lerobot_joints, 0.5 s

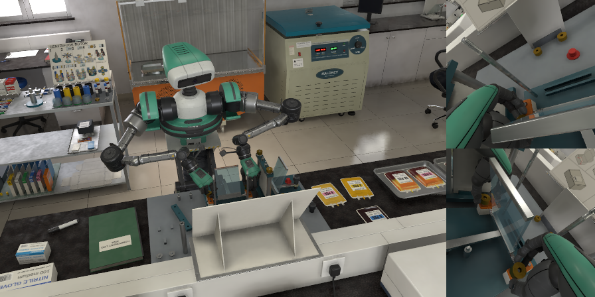R joints 66 42 -72 123 49 -67 43, 415 8 84, -8 8 -99, 78 62 -1, 26, tips 15 27 124, 24 68 125, 6 67 125, -10 39 60, -22 39 54. L joints 88 67 -94 135 46 -83 91, 416 194 85, -9 -3 -100, -95 -31 9, 26, tips 16 -26 125, 24 -68 125, 6 -67 125, -10 -39 59, -22 -41 54. Torso joints 238. Base. Camera 1816 -171 1187, -84 15 -52, 21 98 -4
{"right_j1.pos": 65.7, "right_j2.pos": 41.5, "right_j3.pos": -72.5, "right_j4.pos": 123.3, "right_j5.pos": 49.0, "right_j6.pos": -66.9, "right_j7.pos": 42.7, "right_grip.pos": 27, "right_thumb_x.pos": 14.8, "right_thumb_y.pos": 26.9, "right_thumb_z.pos": 124.4, "right_index_x.pos": 23.6, "right_index_y.pos": 67.8, "right_index_z.pos": 124.8, "right_middle_x.pos": 6.5, "right_middle_y.pos": 67.4, "right_middle_z.pos": 124.8, "right_ring_x.pos": -9.8, "right_ring_y.pos": 39.3, "right_ring_z.pos": 59.9, "right_little_x.pos": -21.6, "right_little_y.pos": 39.2, "right_little_z.pos": 54.1, "left_j1.pos": 88.3, "left_j2.pos": 66.6, "left_j3.pos": -94.2, "left_j4.pos": 135.4, "left_j5.pos": 46.5, "left_j6.pos": -83.3, "left_j7.pos": 91.5, "left_grip.pos": 28, "left_thumb_x.pos": 16.2, "left_thumb_y.pos": -26.2, "left_thumb_z.pos": 124.7, "left_index_x.pos": 23.7, "left_index_y.pos": -68.1, "left_index_z.pos": 125.1, "left_middle_x.pos": 6.2, "left_middle_y.pos": -67.2, "left_middle_z.pos": 125.3, "left_ring_x.pos": -9.5, "left_ring_y.pos": -39.4, "left_ring_z.pos": 59.3, "left_little_x.pos": -21.7, "left_little_y.pos": -40.5, "left_little_z.pos": 54.1, "t1.pos": 238.0, "forward.pos": 0.0, "left.pos": 0.0, "turn_left.pos": 0.0}

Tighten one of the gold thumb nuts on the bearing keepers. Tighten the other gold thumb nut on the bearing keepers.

{"right_j1.pos": 62.5, "right_j2.pos": 37.7, "right_j3.pos": -71.7, "right_j4.pos": 126.0, "right_j5.pos": 36.0, "right_j6.pos": -78.5, "right_j7.pos": 63.5, "right_grip.pos": 7, "right_thumb_x.pos": 16.0, "right_thumb_y.pos": 42.3, "right_thumb_z.pos": 120.6, "right_index_x.pos": 22.7, "right_index_y.pos": 62.2, "right_index_z.pos": 123.4, "right_middle_x.pos": 5.5, "right_middle_y.pos": 61.1, "right_middle_z.pos": 122.8, "right_ring_x.pos": -9.7, "right_ring_y.pos": 40.4, "right_ring_z.pos": 62.0, "right_little_x.pos": -20.1, "right_little_y.pos": 39.3, "right_little_z.pos": 55.4, "left_j1.pos": 87.6, "left_j2.pos": 71.8, "left_j3.pos": -93.7, "left_j4.pos": 135.5, "left_j5.pos": 48.3, "left_j6.pos": -70.9, "left_j7.pos": 71.6, "left_grip.pos": 7, "left_thumb_x.pos": 16.5, "left_thumb_y.pos": -43.2, "left_thumb_z.pos": 120.3, "left_index_x.pos": 22.7, "left_index_y.pos": -61.5, "left_index_z.pos": 124.1, "left_middle_x.pos": 6.2, "left_middle_y.pos": -59.8, "left_middle_z.pos": 123.0, "left_ring_x.pos": -9.5, "left_ring_y.pos": -39.9, "left_ring_z.pos": 61.4, "left_little_x.pos": -20.1, "left_little_y.pos": -39.4, "left_little_z.pos": 55.6, "t1.pos": 238.8, "forward.pos": -0.2, "left.pos": -0.1, "turn_left.pos": 0.0}
